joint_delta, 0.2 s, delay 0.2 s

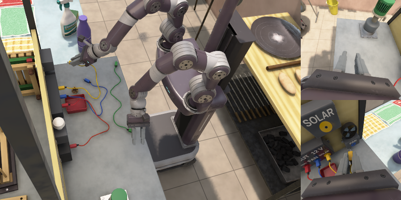R joints -12 7 47 90 77 -25 128, 563 -180 174, 69 -29 -67, -38 -92 0, 13. L joints -11 -4 60 99 113 -50 147, 372 290 127, 13 69 -71, 98 -18 1, 27. Torso joints 673. Base. Camera 669 806 1324, -29 -49 -82, -94 31 14

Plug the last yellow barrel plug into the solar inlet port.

R572482453463383702402487 B500500500
